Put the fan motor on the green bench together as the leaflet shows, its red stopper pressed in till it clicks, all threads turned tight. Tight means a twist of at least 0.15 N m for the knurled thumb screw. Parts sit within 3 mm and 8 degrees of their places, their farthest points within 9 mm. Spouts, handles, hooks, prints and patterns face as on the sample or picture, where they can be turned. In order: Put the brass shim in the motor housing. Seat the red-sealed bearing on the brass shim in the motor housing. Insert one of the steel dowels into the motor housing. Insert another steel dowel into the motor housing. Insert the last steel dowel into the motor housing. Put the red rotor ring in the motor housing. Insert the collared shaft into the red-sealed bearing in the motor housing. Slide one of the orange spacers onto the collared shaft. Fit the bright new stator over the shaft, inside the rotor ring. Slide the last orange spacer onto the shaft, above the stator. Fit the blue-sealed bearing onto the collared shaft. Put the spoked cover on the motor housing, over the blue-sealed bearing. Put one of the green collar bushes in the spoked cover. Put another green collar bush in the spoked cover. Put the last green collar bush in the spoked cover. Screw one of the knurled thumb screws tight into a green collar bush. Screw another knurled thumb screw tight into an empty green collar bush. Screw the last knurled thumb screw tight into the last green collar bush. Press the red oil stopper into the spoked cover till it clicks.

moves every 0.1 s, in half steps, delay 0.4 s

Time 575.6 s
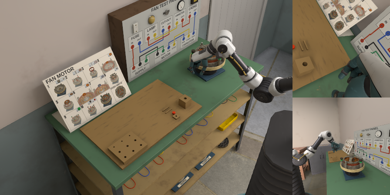C542 R556733553497600498401498517014t515526625i515567625m507544574r490541566l479539560e633733516

R448536440501464503500
R448538440501462503500
R448538440501462503500
R450538441502464501500
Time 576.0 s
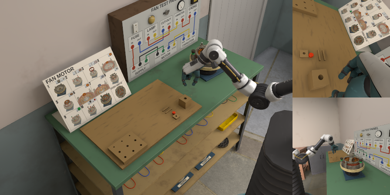C542 R545742541497600498401497490014t515526625i515567625m507544574r490541566l479539560e625734506

R453536443502466501500
R455532447501468503500
R466522460499476502500
R479512473499486502500
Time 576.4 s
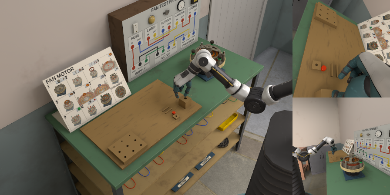C542 R534750529496600498407496464014t515526625i515567625m507544574r490541566l479539560e618733499

R491504485502494501500
R499500494502498501500
hold
R501496498
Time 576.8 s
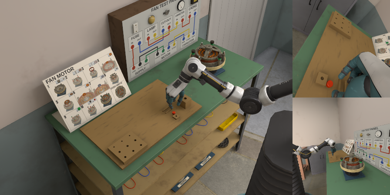C542 R526757519496600497416495447014t515526625i515567625m507544574r490541566l479539560e611729494

hold
R500502496
R500512496
R500522496
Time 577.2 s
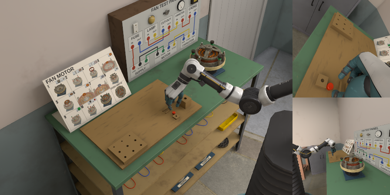C542 R525758519496600497417495445014t515526625i515567625m507544574r490541566l479539560e610728493

R502528497
R502528497
R502524497
R499514497
hold
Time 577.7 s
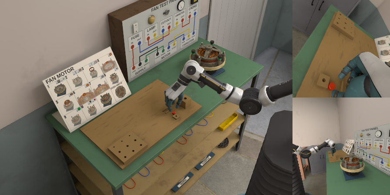C542 R525760518496600497417495445014t515526625i515567625m507544574r490541566l479539560e610729493

hold
R502496497
Rt500507500i500495500
hold
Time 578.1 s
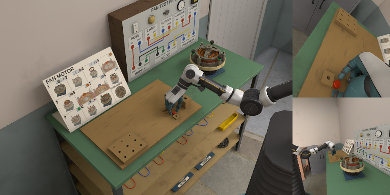C542 R525766518496600497416495445014t515526625i515567625m507544574r490541566l479539560e611729492

Rt500507500i500495500
Rt500506500i501495500
Rt500501500i500498500
Rt501506498i501494498
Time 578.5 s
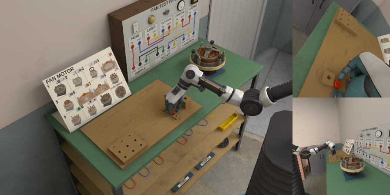C542 R525766518496600497416495445012t515528625i515566625m507544574r490541566l479539560e611730492

Rt501511496i502489496m500500497r500500497l500500498
Rt501515495i502486495l501500497
Rm500500497
Rt501515495m500500497r500500497l501500497
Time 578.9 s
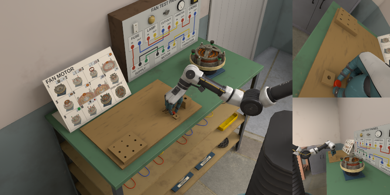C542 R525766518496600497416495445005t515533625i515562626m507544574r490541566l479539560e611730492

Rm500500497
Rt502514495m500500497r499500497l500500498
Ri502486495m500500497r499500497l500500498
R501494498
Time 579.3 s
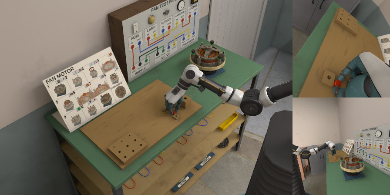C542 R525766518496600497416495445003t515534624i515561625m507544571r491541563l479539557e611730492

R501484498m500500497r500501497l500501498
R501470498
R503446502500504500500m500500497
R509426512500510500500m500501498r500501499l500501499
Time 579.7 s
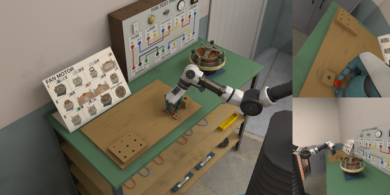C542 R525766518496600497416495445003t515534624i515561625m507544567r490540560l479539554e611730492

R527424540500520500500
R544436567500528500500
R556452584499532497500r500501499l500501499
R556458588499534497500
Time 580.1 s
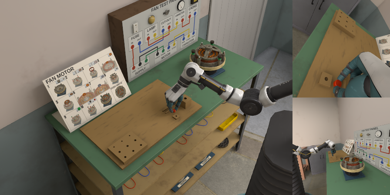C542 R525761518496600497416495446003t515534624i515561625m507544564r490541557l479540552e610729492

R556462588501534498500
R555460586500532500500
R557460587500532500500
R558460589500534500500
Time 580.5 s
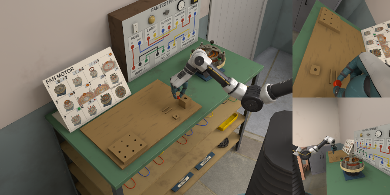C542 R532748530495600498408495461004t515534624i515561625m507545563r490542556l478541551e615730500

R558462589501534498500
R556460588501534498500
R555460586502534501500
R557460587502534501500
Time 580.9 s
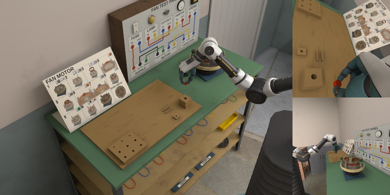C542 R544740549496600499401495484004t515534624i515561625m507545563r490543556l478542551e624729513

R557462587500534500500
R556460588500534500500
R557460587502532501500
R557460587503532499500
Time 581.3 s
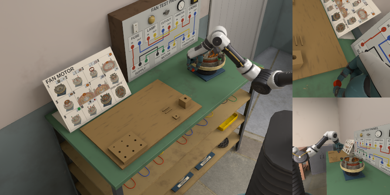C542 R555733568496600500400496508004t515534624i515561625m507545563r490543556l478542551e634725525

R557460587503534499500
R557460587500534500500
R553470582500532500500
R548480571502528501500
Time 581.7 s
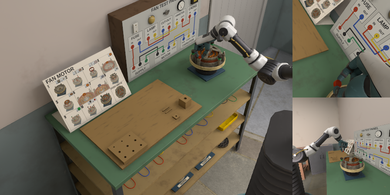C542 R566726587495600501405495531004t515534624i515561625m507545563r490543556l478542551e643719534

R531500545502518501500
R517512522503510499500
R506512506
hold
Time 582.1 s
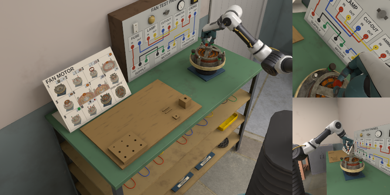C542 R577719605496600502415496552004t515534624i515561625m507545563r490543556l478542551e647711541

hold
hold
hold
hold
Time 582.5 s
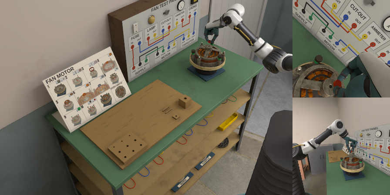C542 R581721612496600503420495560004t515534624i515561625m507545563r490543556l478542551e648710542

R500494496
hold
hold
R500496496
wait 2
R502504497499500502500
R502512497497500501500
R502516497497500501500
R499516497
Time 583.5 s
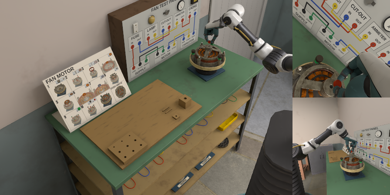C542 R581721612496600503420495560004t515534624i515561625m507545563r490543556l478542551e648710542

R499512497
R500508496
R502504497
R502504497
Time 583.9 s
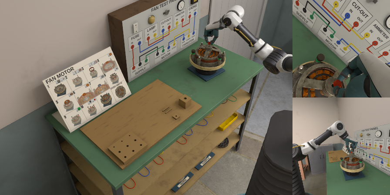C542 R581723612496600502420496560004t515534624i515561625m507545563r490543556l478542551e649711542

R502506497
R500506496
hold
hold
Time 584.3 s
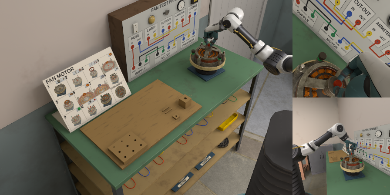C542 R581726612496600502420495560003t515535624i515561625m507545563r490543556l478542551e650712541

R500500496t503515495i503483494
R500496496t502512497i502487496
Rt501504499i501496499
R500496496t500499500i500501500
Rt500497500i500503500
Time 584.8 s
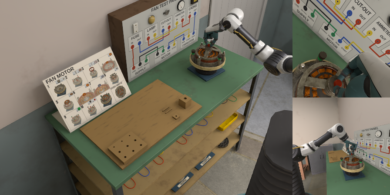C542 R581726612496600502420495560003t515535624i515561625m507545563r490543556l478542551e650712541

Rt500496500i500503500
hold
R501496498t500497500
Rt500497500
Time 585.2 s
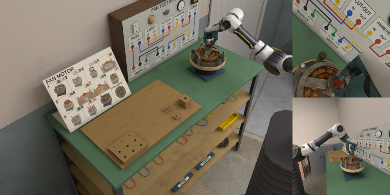C542 R581726612496600502420496560005t515534624i515563626m507545563r490543556l478542551e650712541

hold
R499490497498500499500t500497500m500500501r500500501
R499484497498500496500m500499505r500497503l500499501
R497482498499500494500m499498507r500498506l501498505
R499484497497500493500t500504501i500495500m499499510r500499509l501498509
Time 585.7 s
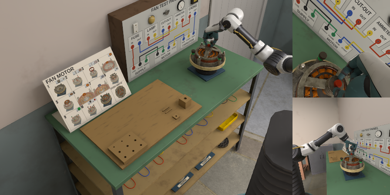C542 R581726612496600502420496560010t515531624i515566626m507545563r490543556l478542551e650712541

R499484497
R501484498t500504500i500494500
R502488497t500506500i500494500l500500501
R502490497i500494500
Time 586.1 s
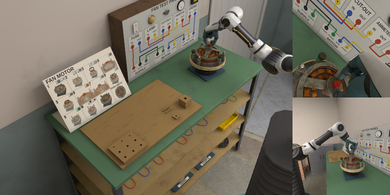C542 R581725612498600500420498560012t515528624i515566626m507544568r490540559l478540552e647711541

Rt500505500i501494500
R501498498t500505500i501494500
R500500496t501505500i501495500
R500502496t500505500
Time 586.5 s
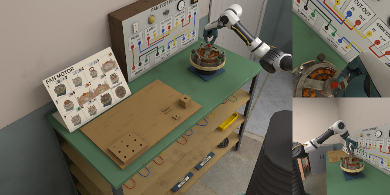C542 R581723612500600499420500560003t515533625i516559626m506544574r490541566l479539560e644709541

R500502496t501505498i501493498m500500499
R502502497t501506498m500500497r500500498l500500498
R502504497t500505498r500500497
R502508497t500506498m500500497l500500497
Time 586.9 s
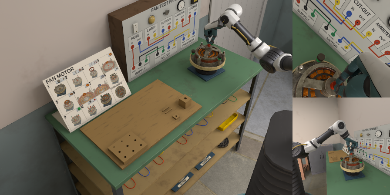C542 R581723612500600499420500560000t515539625i517553626m506544575r490541566l479539560e644709541

R502512497m500500497r500500497
R503518495t501512496i501490496l501501498
R505524496t502518493i503483493m500500497r500500497l501501498
R505532496t502519493i503482492m500500497r500500497l501501498
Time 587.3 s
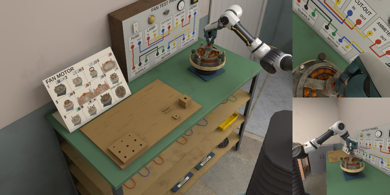C542 R581724612500600499420500560000t515540625i517551625m506544572r490541564l478539558e645709541

R505536496m500500497l500500498
R506540494m500500497r499501497l500500498
Rm500500497l500500498
Rl500501498
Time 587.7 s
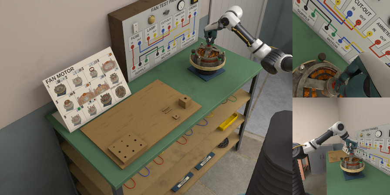C542 R581724612498600501420498560000t514541624i517551625m506544569r490541561l479540555e646710541

R503542495m500501498r500501499
Rl500501499
Rr500501499
Rr500501499
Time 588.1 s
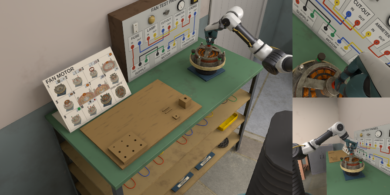C542 R581724612497600502420496560000t515543624i518551626m506544565r490541558l479541553e647711541

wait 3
R502546492
R504548493
R504552493
R504554493
hold
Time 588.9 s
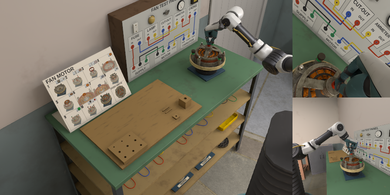C542 R581724612497600502420496560000t515542624i518551626m506545563r490543556l478542551e647710541

hold
R503542495
R501530494
R500514496
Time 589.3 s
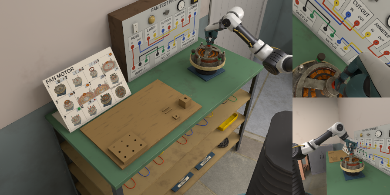C542 R581724612496600502420495560000t515543624i518551626m506545563r490543556l478542551e648711541

R502498497t502516494
R507492493499500497500t502509496i501488495m500500502r500499502l500499501
R510490487503500502500t501497499i498502499m500500506r500499503l501497503
R515488483506500506500t501489500i497512500m500497509r500498508l501498507
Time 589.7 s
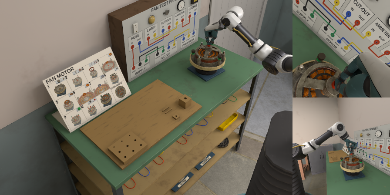C542 R581724612497600501420497560000t515543624i518551626m506545563r490543556l478542551e647710541

R518488483506500506500t500489500i497513500m500499508r500499505
R517492484506500506500t500491501m500500502l500500504
R513494487506500506500i499505500m500500502r500500502
R508496491m500500502l500500502
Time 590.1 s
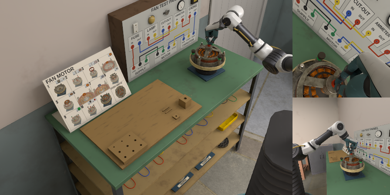C542 R582724611497600501420497560000t515540624i518552625m506544567r490542559l478540553e648711542

Ri499501500r500500502
Rr500500502
hold
hold
